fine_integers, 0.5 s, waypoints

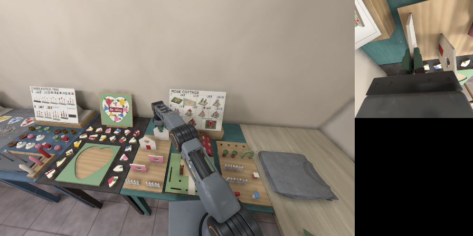R 636 262 135, 0 0 -100, -99 15 0, 6. Base. Camera 24 163 766, 75 -3 -66, -4 -100 0
63619,26184,13543,20494,-23756,-32,588,0,0,0

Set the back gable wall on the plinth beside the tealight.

51869,12459,22267,20528,-23797,-12,0,4,1,1
